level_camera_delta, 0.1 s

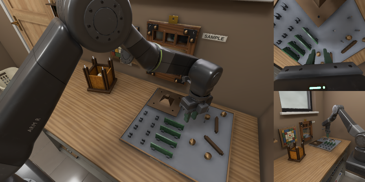R 213 484 375, 0 100 0, 92 0 38, 27. Base. Camera 596, -2 66 75, 100 3 0

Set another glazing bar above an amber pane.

R551515462500495499500 B500500500
